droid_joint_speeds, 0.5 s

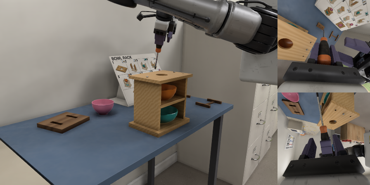R joints 95 36 -78 104 -61 66 131, 478 -26 375, -11 66 -74, -90 -38 -21, 50. L joints 111 34 -92 122 88 -67 -69, 455 34 360, 35 -35 -87, 26 -85 45, 29. Torso joints 332. Base. Camera -71 915 368, 57 -79 -24, -81 -59 1

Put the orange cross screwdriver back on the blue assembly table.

[-0.03, -0.04, -0.03, 0.03, -0.06, -0.07, 0.04, 0.47, 0.00, 0.00, 0.00, 0.00, 0.00, 0.00, 0.00, 1.00, 0.000, 0.000, 0.000, 0.000]
